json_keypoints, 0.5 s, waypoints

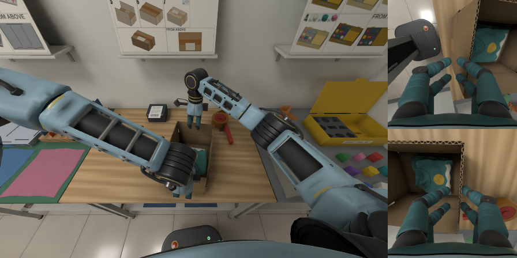R 546 -78 189, -11 4 -99, 95 -29 -11, 18, tips 18 -11 131, 19 22 134, -19 22 134, -19 -12 132. L 283 -7 187, 15 -5 -99, 95 -28 16, 9, tips 19 15 133, 19 -9 131, -19 -9 131, -19 15 133. Base. Head -9 49. Camera 129 -12 644, 65 -10 -75, -15 -99 0
{"right": {"points": [558.4, -83.8, 308.3, 527.9, -73.1, 191.2, 563.6, -83.9, 186.9], "thumb": [18.3, -11.3, 131.2], "index": [18.6, 22.5, 134.4], "middle": [-18.6, 22.5, 134.3], "ring": [-18.6, -12.1, 131.7]}, "left": {"points": [265.2, -1.0, 305.7, 296.9, -10.7, 189.5, 269.8, -2.8, 185.0], "thumb": [18.6, 15.4, 133.3], "index": [18.6, -9.4, 130.8], "middle": [-18.6, -9.4, 131.2], "ring": [-18.6, 14.9, 132.9]}, "base": [0.0, 0.0, 0.000], "head": [-0.151, 0.851]}

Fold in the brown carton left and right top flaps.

{"right": {"points": [559.5, -83.3, 307.8, 531.6, -73.5, 190.6, 558.7, -81.5, 187.0], "thumb": [18.3, -21.3, 131.2], "index": [18.6, 2.2, 122.9], "middle": [-18.6, 3.2, 122.6], "ring": [-18.6, -21.1, 130.7]}, "left": {"points": [266.9, -0.6, 301.5, 303.1, -11.4, 185.9, 264.8, -0.2, 179.9], "thumb": [19.4, 27.1, 135.0], "index": [18.6, -9.0, 130.6], "middle": [-18.6, -9.0, 131.0], "ring": [-18.6, 28.8, 135.8]}}
